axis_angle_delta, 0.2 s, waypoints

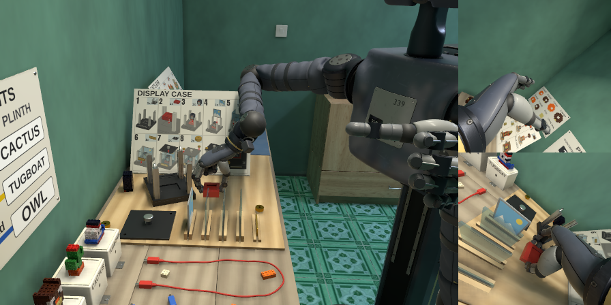R 448 -278 81, 3 -1 -100, 93 -37 3, 41, tips 15 19 124, 24 76 125, 6 75 125, -10 41 57, -22 41 52. L 516 364 481, 95 -28 14, -25 -95 -22, 96, tips 15 12 123, 21 -106 124, 4 -106 125, -13 -107 122, -28 -104 102. Base. Camera 792 610 608, -37 -84 -40, -92 40 3

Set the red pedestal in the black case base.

right position: 0.1 -0.1 5.2; rotation: -0.23 0.29 -0.93 1.0; gripper: 2.6; thumb: 0.1 1.6 -0.3; index: -0.1 -0.8 -0.1; middle: 0.0 -0.9 -0.2; ring: 0.0 0.0 0.0; little: 0.0 0.0 0.0
left position: 0.0 0.0 0.0
base: 0.0 0.0 0.0
